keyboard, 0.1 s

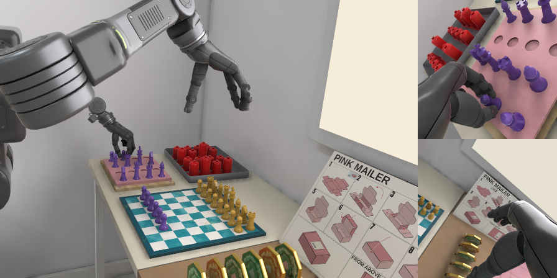R 24 153 771, 5 100 2, 91 -5 42, 96, tips 15 -12 123, 21 106 124, 4 106 125, -13 107 122, -28 104 102. L -313 521 1448, 5 100 -1, -100 5 8, 10, tips 15 -34 125, 23 -59 126, 6 -58 126, -10 -40 66, -21 -40 60. Base. Camera 565, 2 28 96, 100 -7 0

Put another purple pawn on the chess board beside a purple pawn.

L> x10 thumb 0 -2 0 index 0 2 0 middle 0 2 0
